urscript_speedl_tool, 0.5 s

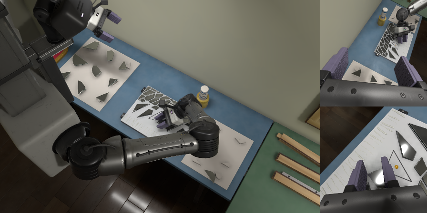R -13 1277 611, -77 61 -19, -24 0 97, 32. L -202 982 897, 80 57 -18, -23 0 -97, 94. Base. Camera 1323, -1 88 48, 100 1 0

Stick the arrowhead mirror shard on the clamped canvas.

speedl(in_tool([-0.012, 0.000, 0.008, 0.00, 0.00, 0.00]), a=5) # right
rq_move(129) # right
speedl(in_tool([0.000, 0.000, 0.000, 0.00, 0.00, 0.00]), a=5) # left
rq_move(0) # left
set_base([0.000, 0.000, 0.000])
